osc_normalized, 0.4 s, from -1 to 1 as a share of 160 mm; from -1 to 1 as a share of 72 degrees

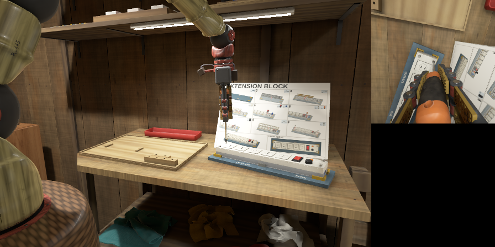R 736 -50 959, 9 -1 -100, 89 45 7, 27. Base. Camera -48 -530 1130, 74 64 -21, 65 -76 -2

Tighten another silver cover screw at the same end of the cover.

[-0.016, 0.008, -0.003, 0.065, -0.010, -0.694, 1.00, 0.000, 0.000, 0.000]
